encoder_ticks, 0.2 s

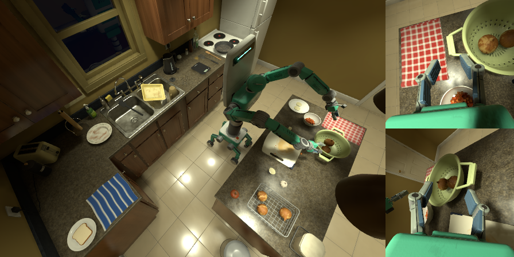R joints 136 15 20 76 54 -24 -26, 746 -162 205, 66 62 -43, -1 -57 -82, 62. L joints 142 -4 3 73 -3 -24 6, 751 232 201, 71 -2 -71, -2 -100 0, 40. Torso joints 241. Base. Camera 411 -1170 1349, -39 38 -84, 75 66 -4
3594,2215,2274,2910,2661,1771,1753,62,3666,2002,2080,2875,2015,1773,2120,40,241,0,0,2048

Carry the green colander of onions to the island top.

done
